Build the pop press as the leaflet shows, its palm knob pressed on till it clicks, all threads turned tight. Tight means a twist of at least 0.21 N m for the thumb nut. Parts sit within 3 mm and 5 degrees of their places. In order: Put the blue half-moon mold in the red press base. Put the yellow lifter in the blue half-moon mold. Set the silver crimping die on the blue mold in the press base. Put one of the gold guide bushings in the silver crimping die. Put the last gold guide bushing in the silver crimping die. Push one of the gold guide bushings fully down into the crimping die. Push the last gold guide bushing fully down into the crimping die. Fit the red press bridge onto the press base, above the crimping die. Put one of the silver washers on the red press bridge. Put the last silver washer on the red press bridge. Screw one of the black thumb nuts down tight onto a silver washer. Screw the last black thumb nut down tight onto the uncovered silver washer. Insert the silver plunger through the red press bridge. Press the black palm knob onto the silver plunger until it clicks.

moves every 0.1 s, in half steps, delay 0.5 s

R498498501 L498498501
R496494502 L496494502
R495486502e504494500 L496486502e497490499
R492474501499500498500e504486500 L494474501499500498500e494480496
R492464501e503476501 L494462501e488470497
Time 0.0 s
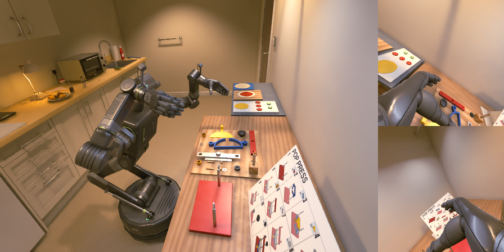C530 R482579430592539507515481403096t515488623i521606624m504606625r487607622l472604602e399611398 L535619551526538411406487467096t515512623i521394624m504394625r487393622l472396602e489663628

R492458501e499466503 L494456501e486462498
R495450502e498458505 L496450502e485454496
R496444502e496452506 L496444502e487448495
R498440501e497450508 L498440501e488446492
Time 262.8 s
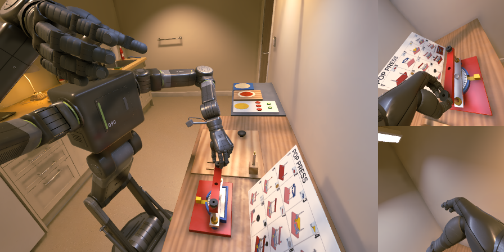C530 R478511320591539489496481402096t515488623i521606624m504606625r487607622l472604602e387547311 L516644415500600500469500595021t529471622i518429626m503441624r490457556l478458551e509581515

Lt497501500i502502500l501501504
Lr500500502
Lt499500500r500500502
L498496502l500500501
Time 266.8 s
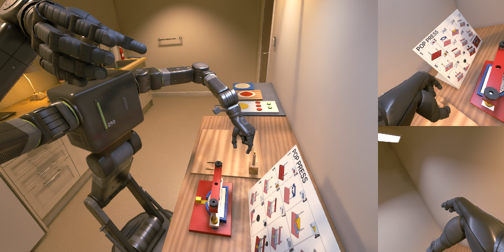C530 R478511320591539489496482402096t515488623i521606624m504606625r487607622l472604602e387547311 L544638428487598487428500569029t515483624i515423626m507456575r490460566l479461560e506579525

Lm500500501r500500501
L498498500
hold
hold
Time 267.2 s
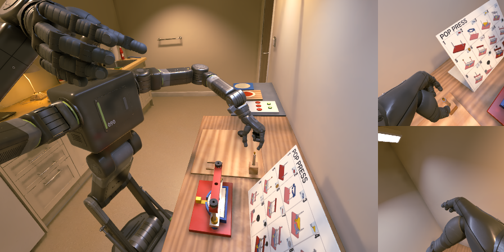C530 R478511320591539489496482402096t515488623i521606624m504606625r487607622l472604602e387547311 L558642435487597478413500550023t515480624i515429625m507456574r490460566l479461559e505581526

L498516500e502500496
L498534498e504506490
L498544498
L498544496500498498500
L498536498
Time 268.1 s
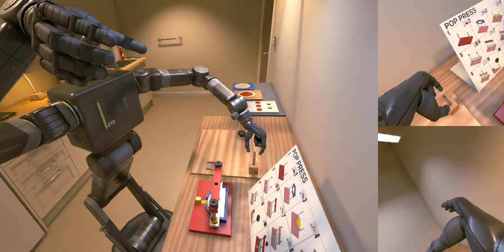C530 R478511320591539489496482402096t515488623i521606624m504606625r487607622l472604602e387547311 L560650435487596475411500546023t515480624i515427626m506456574r490460566l479461560e505584524

hold
hold
hold
L496496498
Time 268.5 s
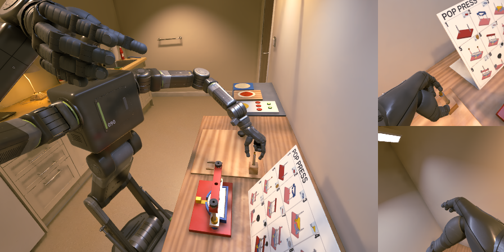C530 R478511320591539489496482402096t515488623i521606624m504606625r487607622l472604602e387547311 L560656435488596475411500545023t515480624i515427626m506456574r490460566l479461560e505586523

hold
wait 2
Lt500496500i500503500
Lt500494500i500506500
Lt500494500
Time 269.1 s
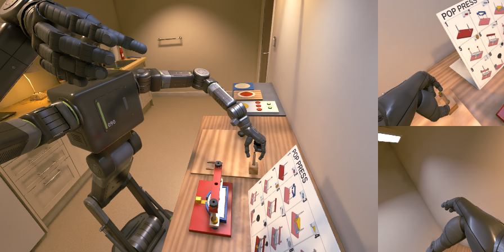C530 R478511320591539489496482402096t515488623i521606624m504606625r487607622l472604602e387547311 L560656435488596475411500545023t515480624i515427626m506456574r490460566l479461560e505586523

Lt500495500i500506500
Lt500495500i500506500
Lt500496500i500506500
Lt500496500i501506500
Lt500496500i501506500
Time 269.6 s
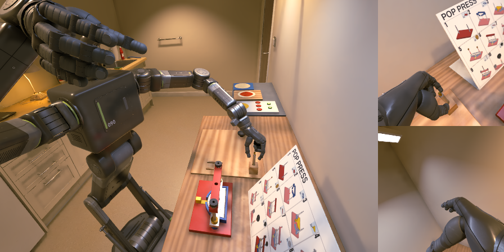C530 R478511320591539489496482402096t515488623i521606624m504606625r487607622l472604602e387547311 L560656435488596475411500545017t515476625i515431626m506456574r490460566l479461560e505586523

Lt500495500i501506500
Lt499495500i500506500
Lt500498499i500504499
Lt501493497i501509496m500500498r500500498l500500499
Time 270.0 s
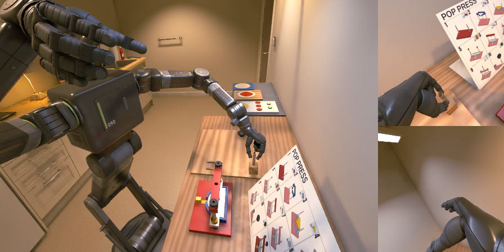C530 R478511320591539489496482402096t515488623i521606624m504606625r487607622l472604602e387547311 L560656435488596475411500545008t515470625i516438626m506456574r490460566l479461560e505586523

Lt501487495i502513494m500500497r500500497l500500497
Lt502485495i503514494m500500497r500500497
Lm500500497r500500497l501500497
Li502513495m500500497r500500497
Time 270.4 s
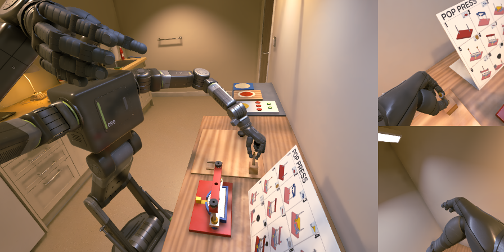C530 R478511320591539489496482402096t515488623i521606624m504606625r487607622l472604602e387547311 L560656435488596475411501545002t515467625i516443627m506456574r490460566l479461560e505586523

Lm500500497r500500497l501499498
Lm500500497r500500497l500500498
hold
Lm500500497r500499497l500500498
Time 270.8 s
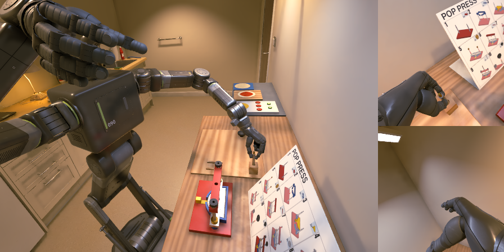C530 R478511320591539489496482402096t515488623i521606624m504606625r487607622l472604602e387547311 L560656435488596475411500545001t515466624i517444625m506456571r490460563l479461557e505586523

hold
Lm500500497
Lm500500497r499499499l500499499
hold
hold
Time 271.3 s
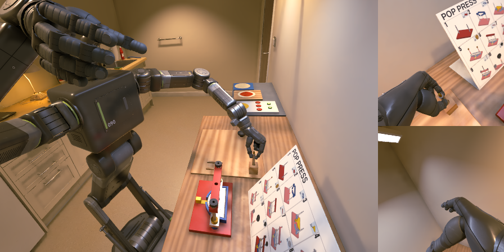C530 R478511320591539489496482402096t515488623i521606624m504606625r487607622l472604602e387547311 L560656435488596475411500545001t515466624i516444625m507456567r491460560l479461554e505586523

L498486500m500499499r500499499l500499499
L498472500
L498452500
L498438502
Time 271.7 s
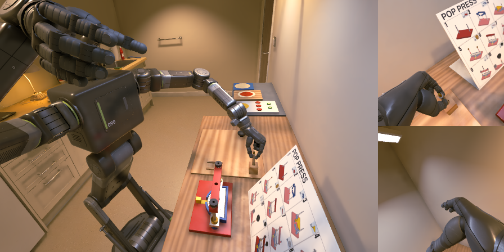C530 R478511320591539489496482402096t515488623i521606624m504606625r487607622l472604602e387547311 L560656435488596475411500545001t515466624i516444625m507456564r490459557l479460552e505586523

L498434502
L498442502
L498462500
hold
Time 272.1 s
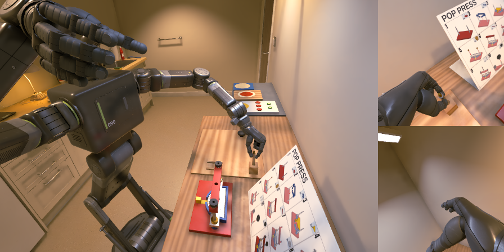C530 R478511320591539489496482402096t515488623i521606624m504606625r487607622l472604602e387547311 L560654435488596475411501545002t515466624i516444625m507455562r490458556l478459551e505586523

hold
hold
hold
L488476492
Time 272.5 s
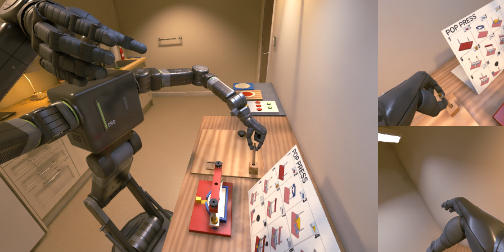C530 R478511320591539489496481402096t515488623i521606624m504606625r487607622l472604602e387547311 L559643435488596475411501545002t515466624i516444625m507455562r490458556l478459551e505582525

L477452481502500500500e504478498
L455436462
L438436446
L423442433
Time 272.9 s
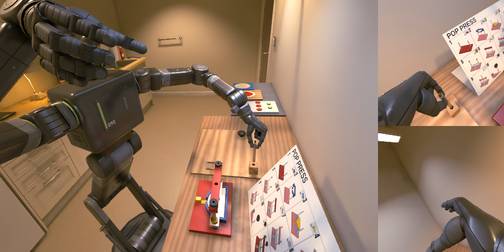C530 R478511320591539489496482402096t515488623i521606624m504606625r487607622l472604602e387547311 L560641435488596475411500545002t515466624i516444625m507455562r490458556l478459551e505581526

L419448427500502502500
L415456425
L415460425e522486447
L411464424502500500500e525484435
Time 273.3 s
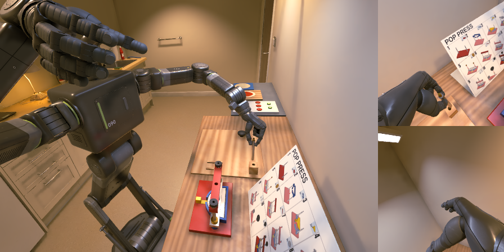C530 R478511320591539489496481402096t515488623i521606624m504606625r487607622l472604602e387547311 L556634431488596476411500545002t515466624i516444625m507455562r490458556l478459551e505578525

L413468425e523488425
L411476422e523492417
Re496496502 L413476423e517490415
L420496435e513498418
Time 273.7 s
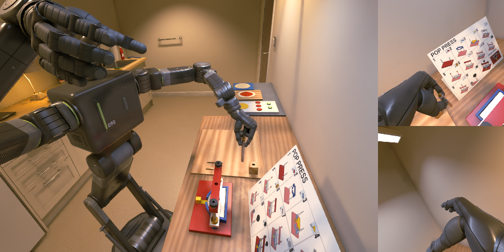C530 R478511320591539489496482402096t515488623i521606624m504606625r487607622l472604602e388547311 L541624418487596476411499546002t515466624i516444625m507455562r490458556l478459551e509576518

L436496445
L459522466500500502500
L482532487
L496528500
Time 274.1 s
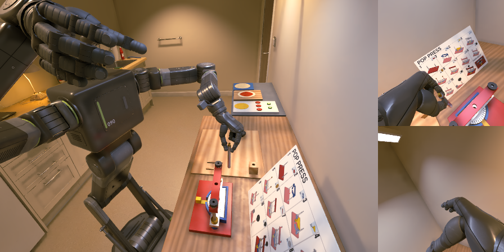C530 R478511320591539489496481402096t515488623i521606624m504606625r487607622l472604602e387546311 L524618402487596477411499545002t515466624i516444625m507455562r490458556l478459551e513574504

L500510504
hold
hold
hold
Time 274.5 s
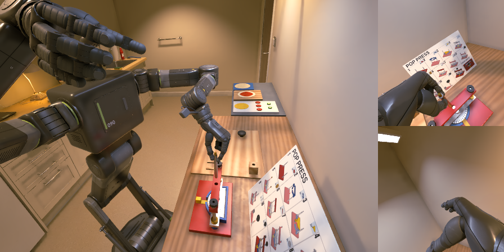C530 R477511320591539489496482402096t515488623i521606624m504606625r487607622l472604602e387546312 L511619391487597477411499546002t515466624i516444625m507455562r490458556l478459551e515574490

hold
hold
L500498504
hold
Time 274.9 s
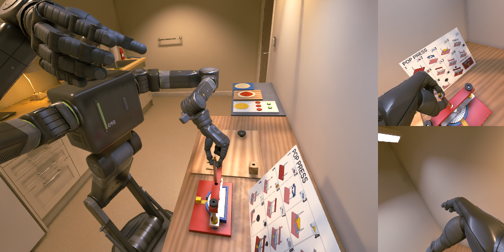C530 R478511320591539489496482402096t515488623i521606624m504606625r487607622l472604602e387546312 L510623390486596477411498545002t515466624i516444625m507455562r490458556l478459551e515577490

L500498504
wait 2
L500502502
L502506500
hold
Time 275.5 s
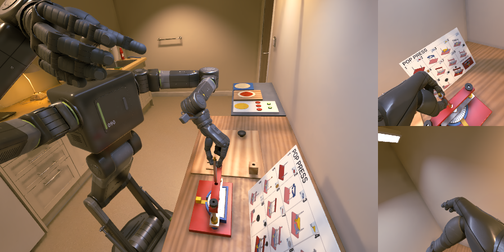C530 R478511320591539489496482402096t515488623i521606624m504606625r487607622l472604602e387546312 L510623390486596477411498546002t515466624i516444625m507455562r490458556l478459551e515577490

hold
L498496502500500500500
hold
hold
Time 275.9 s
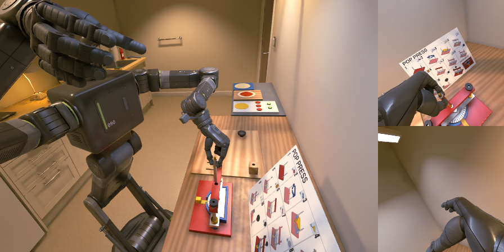C530 R477511320591539489496482402096t515488623i521606624m504606625r487607622l472604602e387546312 L510623390486596477411498546002t515466624i516444625m507455562r490458556l478459551e515577490

L500498502t503485495r500499499l500499500
hold
L500506502500500502500
L498512502
L498510502
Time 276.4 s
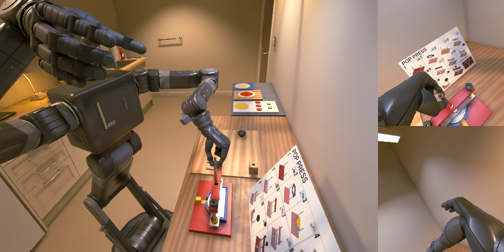C530 R478511320591539489496482402096t515488623i521606624m504606625r487607622l472604602e387546312 L511624390486596477411498546002t515466624i516444625m507455562r490458556l478459551e515577490

hold
hold
L498492504
L498484504
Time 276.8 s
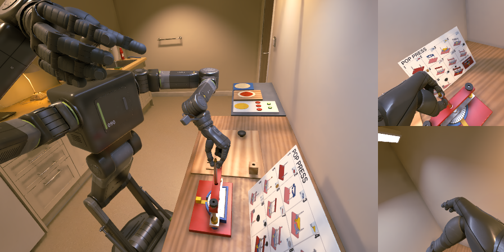C530 R478511320591539489496482402096t515488623i521606624m504606625r487607622l472604602e387546312 L511625390485596477411497546002t516466624i516444625m507455562r490457556l478458551e515577490

L500484502
hold
hold
L498496502
hold
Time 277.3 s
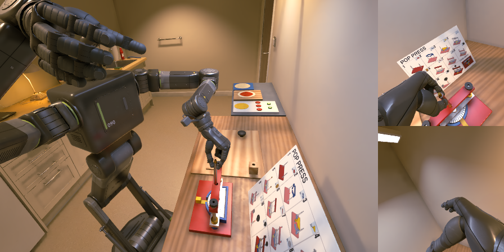C530 R477511320591539489496482402096t515488623i521606624m504606625r487607622l472604602e387546312 L511625390485596477411497546001t516466624i516444625m507455562r490457556l478458551e515578490

hold
L498502504500500498500
L498508504498500496500
L496508504
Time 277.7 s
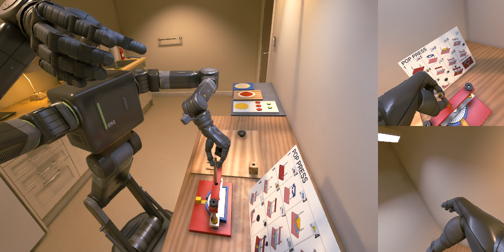C530 R478511320591539489496482402096t515488623i521606624m504606625r487607622l472604602e387546312 L511624390485596477411497546001t516466624i516444625m507455562r490457556l478458551e515577490

hold
L500498502
hold
L502498502
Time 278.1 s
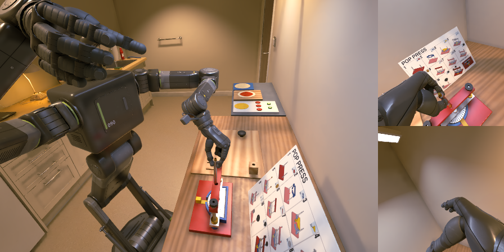C530 R478511320591539489496482402096t515488623i521606624m504606625r487607622l472604602e387546312 L511624390486596477411498546001t516466624i516444625m507455562r490457556l478458551e515577490

hold
L500498506t501486496
L498496506
L496496506
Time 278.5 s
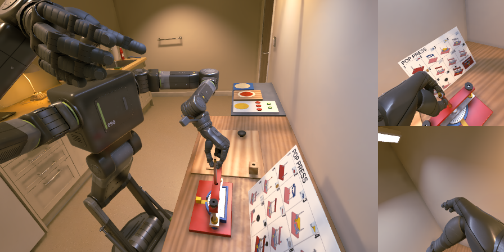C530 R477511320591539489496482402096t515488623i521606624m504606625r487607622l472604602e387546312 L511625390487596477411499546001t516466624i516444625m507455562r490457556l478458551e515578490

L496496502
L496498500
hold
L498498498
